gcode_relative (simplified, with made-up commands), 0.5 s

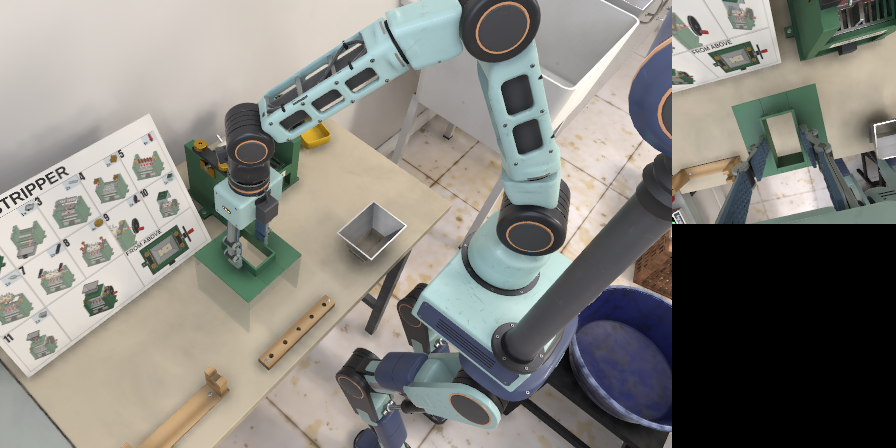R 388 300 927, 0 0 -100, 1 -100 0, 51. Base. Camera -7 683 1749, 31 -52 -80, -75 -64 13

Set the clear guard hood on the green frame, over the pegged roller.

G91 G1 X35.3 Y-5.9 Z106.0 A0.0 B0.1 C9.7 S41.4
